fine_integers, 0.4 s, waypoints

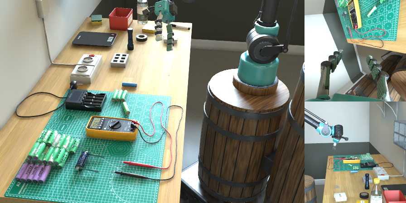R 355 390 256, -63 52 -58, 8 -70 -71, 76. Camera -574 1185 813, 65 -52 -56, -62 -79 1
35470,39030,25608,-22565,-4228,7625,7600

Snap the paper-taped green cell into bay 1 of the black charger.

36265,43722,20841,-20593,-11438,4690,4002
